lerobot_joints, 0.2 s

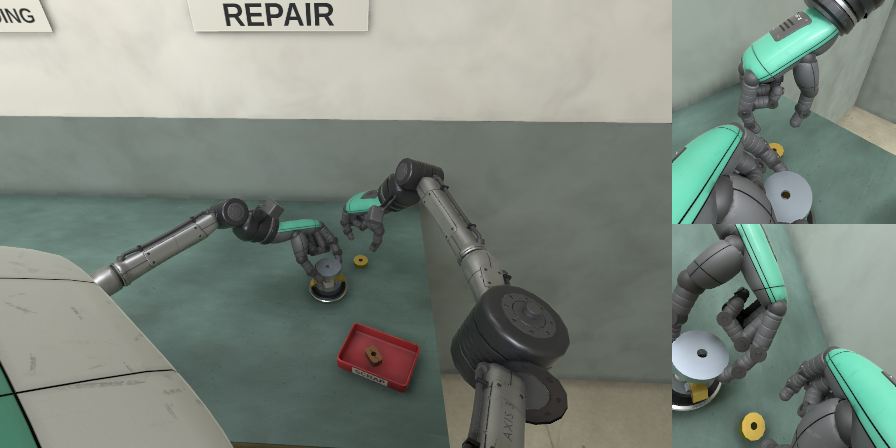R joints 84 25 -72 45 98 -62 -45, 684 -155 75, 0 -1 -100, 55 83 -1, 25, tips 15 19 124, 15 75 125, 7 44 74, -10 40 66, -21 39 59. L joints 75 13 -70 55 99 -48 6, 611 -93 70, -33 -54 -78, -85 52 0, 29, tips 15 -16 124, 15 -75 125, 6 -45 62, -10 -43 56, -22 -42 51. Torso joints 240. Base. Camera 41 -168 687, 75 8 -66, 8 -100 -2
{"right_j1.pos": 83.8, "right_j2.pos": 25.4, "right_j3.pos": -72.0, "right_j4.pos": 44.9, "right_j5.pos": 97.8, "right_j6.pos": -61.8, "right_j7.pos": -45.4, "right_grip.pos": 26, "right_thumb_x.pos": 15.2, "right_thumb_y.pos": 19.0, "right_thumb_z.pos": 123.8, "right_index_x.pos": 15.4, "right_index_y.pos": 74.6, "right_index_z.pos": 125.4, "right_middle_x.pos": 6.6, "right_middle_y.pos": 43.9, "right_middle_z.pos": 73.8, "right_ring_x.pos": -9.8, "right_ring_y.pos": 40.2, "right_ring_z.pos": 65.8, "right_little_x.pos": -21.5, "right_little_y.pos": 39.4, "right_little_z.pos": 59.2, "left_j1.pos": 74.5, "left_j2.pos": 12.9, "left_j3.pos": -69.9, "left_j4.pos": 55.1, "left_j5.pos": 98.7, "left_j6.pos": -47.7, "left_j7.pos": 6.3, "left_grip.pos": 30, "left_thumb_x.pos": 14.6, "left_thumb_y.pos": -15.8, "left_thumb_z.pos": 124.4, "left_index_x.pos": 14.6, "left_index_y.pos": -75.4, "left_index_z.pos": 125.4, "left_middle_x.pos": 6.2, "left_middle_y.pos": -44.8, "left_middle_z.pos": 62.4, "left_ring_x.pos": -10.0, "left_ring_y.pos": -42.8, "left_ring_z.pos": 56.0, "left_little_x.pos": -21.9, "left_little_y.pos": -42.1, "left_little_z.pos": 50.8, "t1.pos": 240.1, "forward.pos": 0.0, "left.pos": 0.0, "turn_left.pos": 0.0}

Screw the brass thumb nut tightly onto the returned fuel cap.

{"right_j1.pos": 83.8, "right_j2.pos": 25.5, "right_j3.pos": -72.0, "right_j4.pos": 45.0, "right_j5.pos": 97.8, "right_j6.pos": -61.7, "right_j7.pos": -45.3, "right_grip.pos": 26, "right_thumb_x.pos": 15.4, "right_thumb_y.pos": 19.1, "right_thumb_z.pos": 123.9, "right_index_x.pos": 15.4, "right_index_y.pos": 74.6, "right_index_z.pos": 125.4, "right_middle_x.pos": 6.6, "right_middle_y.pos": 43.5, "right_middle_z.pos": 73.6, "right_ring_x.pos": -9.8, "right_ring_y.pos": 40.1, "right_ring_z.pos": 65.8, "right_little_x.pos": -21.3, "right_little_y.pos": 39.5, "right_little_z.pos": 58.9, "left_j1.pos": 75.3, "left_j2.pos": 13.7, "left_j3.pos": -71.7, "left_j4.pos": 57.4, "left_j5.pos": 95.7, "left_j6.pos": -46.3, "left_j7.pos": 8.5, "left_grip.pos": 15, "left_thumb_x.pos": 15.2, "left_thumb_y.pos": -32.7, "left_thumb_z.pos": 122.2, "left_index_x.pos": 17.2, "left_index_y.pos": -58.3, "left_index_z.pos": 121.6, "left_middle_x.pos": 6.3, "left_middle_y.pos": -44.8, "left_middle_z.pos": 62.3, "left_ring_x.pos": -10.1, "left_ring_y.pos": -43.0, "left_ring_z.pos": 55.9, "left_little_x.pos": -21.6, "left_little_y.pos": -42.1, "left_little_z.pos": 50.6, "t1.pos": 240.2, "forward.pos": 0.0, "left.pos": 0.0, "turn_left.pos": 0.0}
